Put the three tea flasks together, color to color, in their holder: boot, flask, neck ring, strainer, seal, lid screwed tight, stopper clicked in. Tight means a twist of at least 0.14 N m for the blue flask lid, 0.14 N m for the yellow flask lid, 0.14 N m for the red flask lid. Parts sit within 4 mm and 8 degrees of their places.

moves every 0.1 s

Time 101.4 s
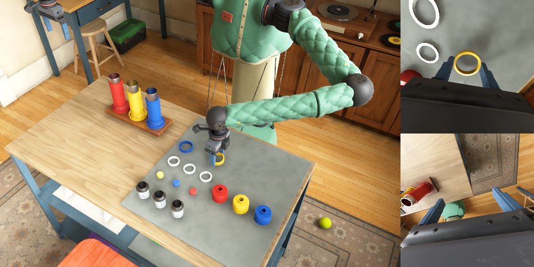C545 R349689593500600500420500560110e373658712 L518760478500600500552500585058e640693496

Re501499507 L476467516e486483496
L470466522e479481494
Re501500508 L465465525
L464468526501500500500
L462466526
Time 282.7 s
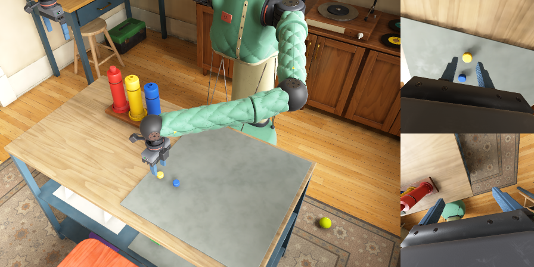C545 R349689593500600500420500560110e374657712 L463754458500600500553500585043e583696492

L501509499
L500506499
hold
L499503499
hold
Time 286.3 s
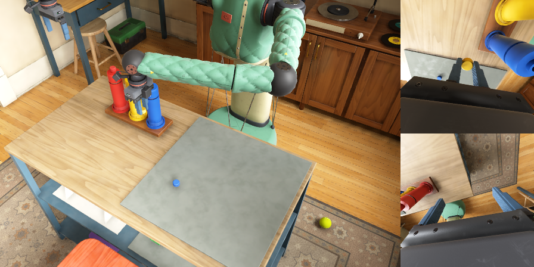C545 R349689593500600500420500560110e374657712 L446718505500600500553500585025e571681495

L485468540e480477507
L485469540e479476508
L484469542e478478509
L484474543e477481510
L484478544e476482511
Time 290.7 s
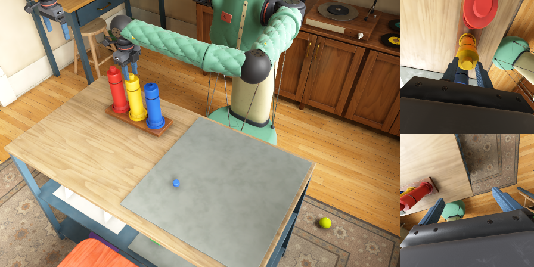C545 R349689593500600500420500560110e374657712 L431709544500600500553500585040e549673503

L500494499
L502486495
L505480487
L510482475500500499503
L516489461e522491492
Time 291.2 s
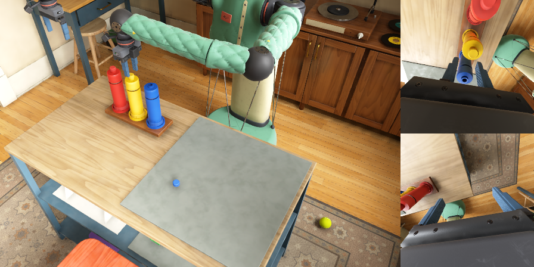C545 R349689594500600500420500560110e374657711 L434701538500600500553500585040e551670502

L520500452e529496489
L522510448e532502488
L522519450e530506489
L521523452
L521525454
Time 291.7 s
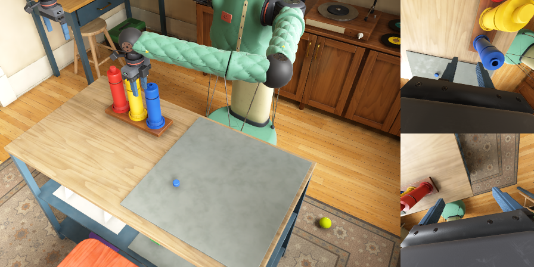C545 R349689593500600500420500560110e374657712 L446707513500600500553500585043e566673496

L521527454
L521528454e530511492
L522529455e528509494
L522529455e528509494
L522531454e526512495
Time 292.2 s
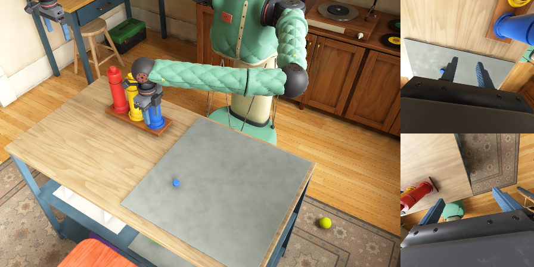C545 R349689594500600500420500560110e374658712 L458721490500600500553500585043e580681493

L521527455e524507496
Re501505507 L523531455e525511496
L522528455e523511496
L522529456e522508497
Re500502507 L522532456e520509498
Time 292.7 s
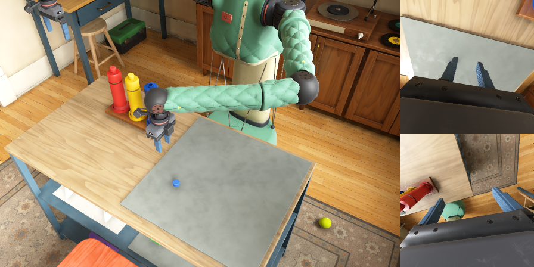C545 R349689593500600500420500560110e374658712 L470736467500600500553500585043e590687491

L522531456e520510499
L520531460e516510499
L517531466e513508499
Re502498507 L513529473
L508523482
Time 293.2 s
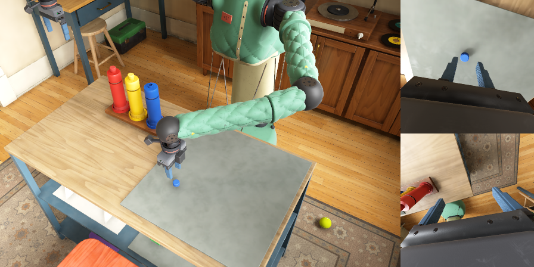C545 R349689593500600500420500560110e374658712 L479750450500600500553500585043e595693491

L505518490
L503515495
L501511497
L500509498
L499507499
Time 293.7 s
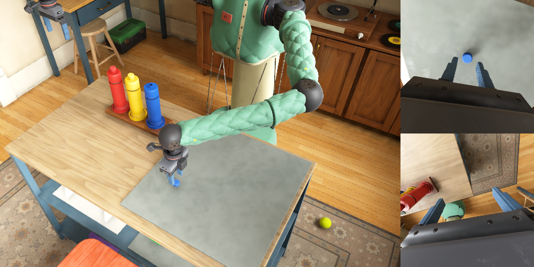C545 R349689593500600500420500560110e374657712 L480756448500600500553500585043e596696491

hold
L500504499
hold
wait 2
L500505498
L500509498
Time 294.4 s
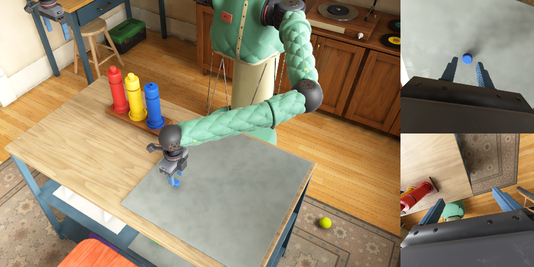C545 R349689593500600500420500560110e374657712 L480757448500600500553500585043e595697491

L500514499
L500517499
L500516499
L500512498
L500507498
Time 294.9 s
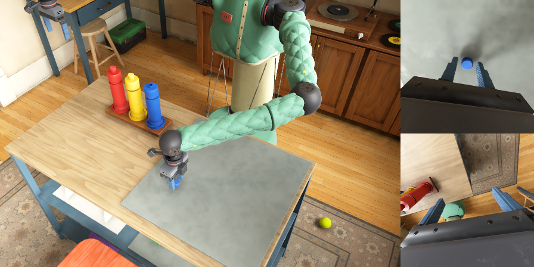C545 R349689593500600500420500560110e374657712 L480762449500600500553500585043e595700492

hold
L500502499500500501472
hold
hold
hold
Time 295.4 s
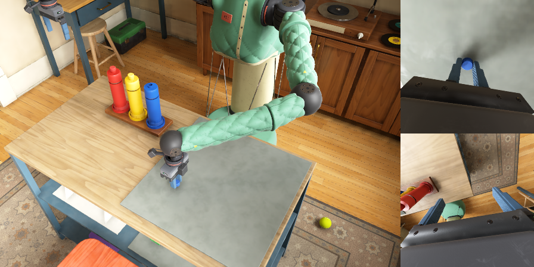C545 R349689593500600500420500560110e374657712 L480763449499600500553501585025e596700492

hold
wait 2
L500497499
L499490500
L497479507
L495471516
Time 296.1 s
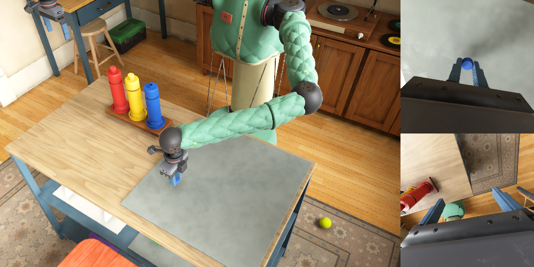C545 R349689593500600500420500560110e374657712 L479758450500600500553501585025e596698491

L491465527e505478498
L489464535
L487465540501500499500
L486465542
L486467541
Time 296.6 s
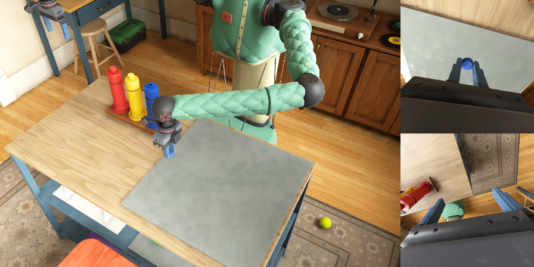C545 R349689594500600500420500560110e374657712 L473739468500600499553500585025e595690491

L487466542
Re501499507 L487466542e494479501
L487466541e491479501
L486465542e488478502
L486465542
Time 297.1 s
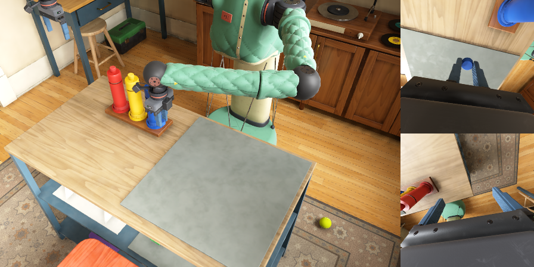C545 R349689593500600500420500560110e374657712 L466720491500600500553500585025e589681491

L487466541
L486466541
L486469543
L486473545e481480505
L487480543e480480506
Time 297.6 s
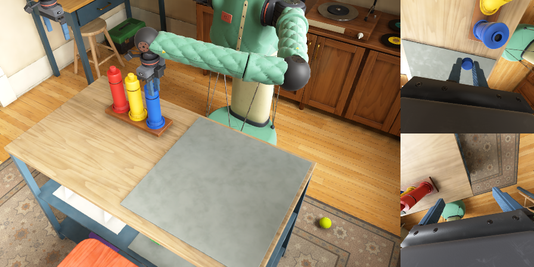C545 R349689593500600500420500560110e374657712 L458703513500600500553500585025e579672493

L487488541
L489500533
L491507524
L495512514
L498513507
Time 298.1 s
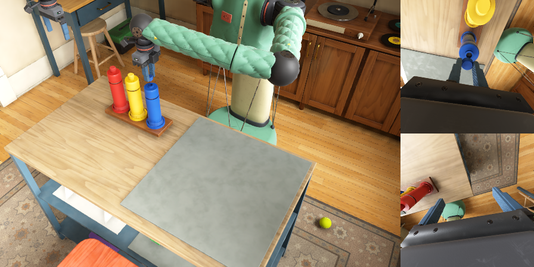C545 R349689593500600500420500560110e374657711 L453701530500600500553500585025e571671495

L499511502
L500510500
L500508499
L500506499
L500505499
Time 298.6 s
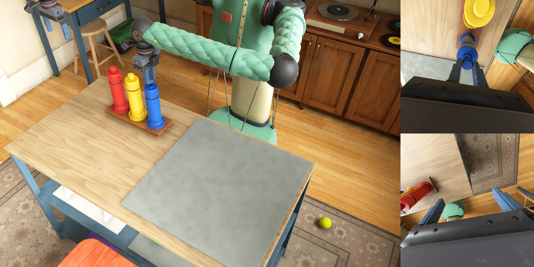C545 R349689594500600500420500560110e374657712 L453705531500600500553500585025e571673495

L500504498
L500503498
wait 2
L500502499
L500504499
L500508499
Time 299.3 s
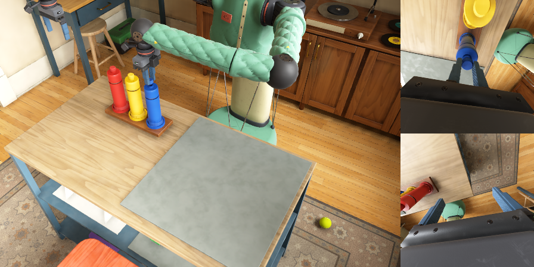C545 R349689593500600500420500560110e374657712 L453706531500600500553500585025e571673495

L500510498
L500511498
L500512498e501498500
L500512499
L500515499
